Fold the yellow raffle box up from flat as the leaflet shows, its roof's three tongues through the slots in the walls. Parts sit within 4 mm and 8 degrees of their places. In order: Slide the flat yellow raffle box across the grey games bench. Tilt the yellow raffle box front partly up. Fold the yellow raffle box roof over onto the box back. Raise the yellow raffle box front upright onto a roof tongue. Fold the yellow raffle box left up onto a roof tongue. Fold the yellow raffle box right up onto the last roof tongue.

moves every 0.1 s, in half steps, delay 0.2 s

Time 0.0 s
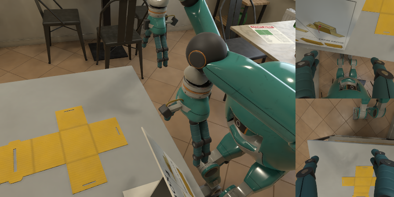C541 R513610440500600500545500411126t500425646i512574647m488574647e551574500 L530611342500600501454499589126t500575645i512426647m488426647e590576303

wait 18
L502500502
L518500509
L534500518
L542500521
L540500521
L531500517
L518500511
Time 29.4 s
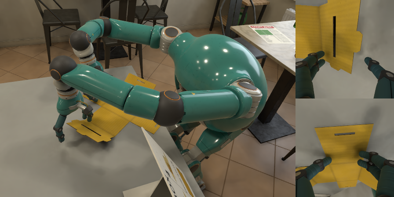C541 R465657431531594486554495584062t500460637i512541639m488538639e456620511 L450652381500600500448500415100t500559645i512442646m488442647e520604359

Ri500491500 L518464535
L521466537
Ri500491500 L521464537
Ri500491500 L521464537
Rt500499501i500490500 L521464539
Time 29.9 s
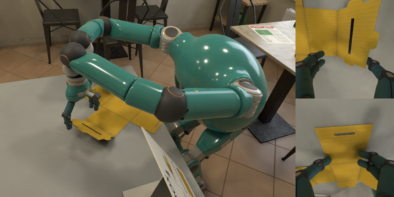C541 R465657431531594485554495584061t500460637i512540639m488538639e456620511 L455645391499600500448499415101t500560645i512442646m488442647e522600359

L521466541
L523468541
L523468541t500499501
L524468543
Ri500492501 L527468548t500498501
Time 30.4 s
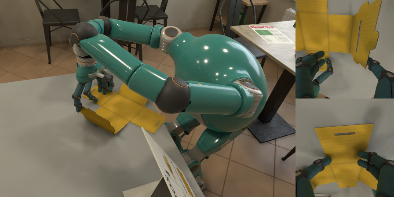C541 R465657431531594485554496584060t500460637i512538638m488538639e456621511 L462635402499600500448499415101t500560645i512442646m488442647e522594361

L530470556
L533474561498500500500
L535482563496500503500t500498500
Rt500500501 L538490564494500503500e503472528
Ri500493501 L535500563492500503500
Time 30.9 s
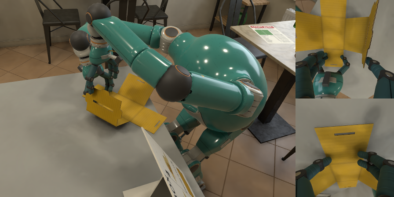C541 R465657431531594485554496584060t500460637i512537638m488538639e456621511 L470627416499600499448499415101t500560646i512442646m488442647e523588367

L535508563491500506500
L535518561487500506500
L533526559485500509500
L527536552487500508500
Rt500500501i500493501 L521540541487500508500
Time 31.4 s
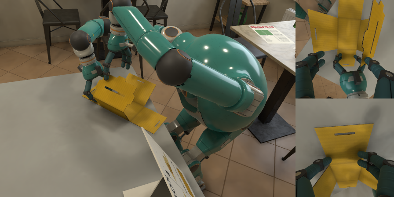C541 R465657431531594485554496584060t500460638i512538639m488538639e456620511 L481627433494599490448488415100t500559646i512442646m488442647e523582376

L518540533489502506500
Ri500494501 L513538528491500506500t500499499
L512532524485500509500
Rt500501501 L512526520480500512500
L504514513487500508500t500501500
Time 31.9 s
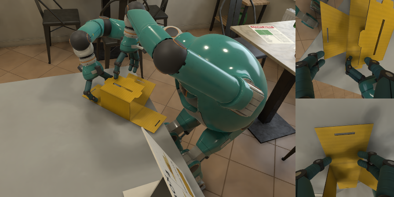C541 R465657431531594485554496584060t500460638i512538639m488538639e456620511 L488637444487597478450474418099t500558646i512442646m488442647e521581386

L500504502496502503500
L503502493498512500500
Ri500494500 L506504491498524500500
L508504488498532502500t500500501
Rt500501500 L510502486498534502500
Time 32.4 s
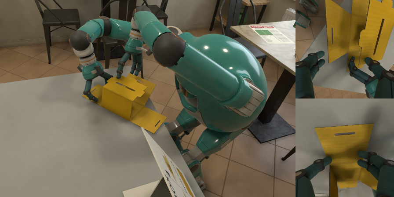C541 R465657431531594485554496584060t500461638i512538639m488538639e456620511 L490640446478593469447462424100t500559645i512442646m488442647e521580391

L512502486496536503500
L512504486496536501500
L509500484502534498500t500499500
Ri500495501 L507496483505532493500
L505492481508530486500
